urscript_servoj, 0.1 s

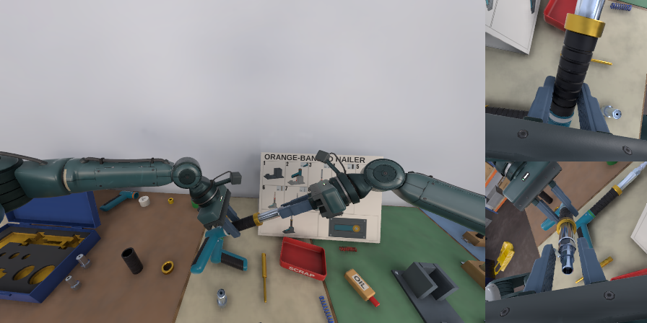R joints 75 58 -74 114 122 -51 162, 414 -72 225, -1 84 -54, 87 -26 -42, 29. L joints 95 44 -102 112 105 -52 -28, 415 53 145, 0 -52 -85, -100 0 0, 29. Torso joints 337. Base. Camera 120 8 529, 86 8 -50, 9 -100 0
servoj([1.3116, 1.0059, -1.3002, 1.9923, 2.1357, -0.8930, 2.8317]) # right
rq_move(188) # right
servoj([1.6576, 0.7667, -1.7729, 1.9614, 1.8283, -0.9131, -0.4894]) # left
rq_move(188) # left
set_torso([0.337])
set_base([0.000, 0.000, 0.0000])

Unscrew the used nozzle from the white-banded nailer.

servoj([1.3105, 1.0059, -1.2995, 1.9926, 2.1349, -0.8931, 2.8338]) # right
servoj([1.6595, 0.7684, -1.7702, 1.9619, 1.8341, -0.9166, -0.4906]) # left
rq_move(254) # left
